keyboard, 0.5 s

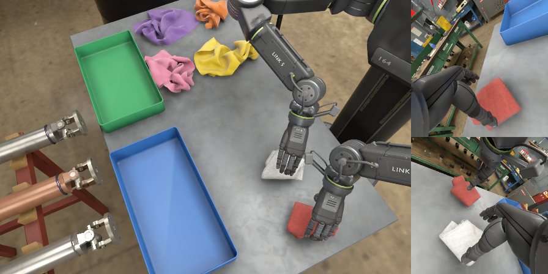R 222 770 352, 0 100 0, -28 0 -96, 81, tips 13 -11 103, 18 89 104, 4 89 105, -10 90 102, -23 88 86. L 251 773 186, 1 100 2, 35 -2 94, 81, tips 12 10 103, 18 -89 104, 3 -90 105, -11 -91 102, -23 -86 87. Base. Camera 1679, -3 88 48, 100 3 0

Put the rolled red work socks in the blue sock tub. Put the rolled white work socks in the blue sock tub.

R> d2 f24 s6 e1 x1 L> f23 s1
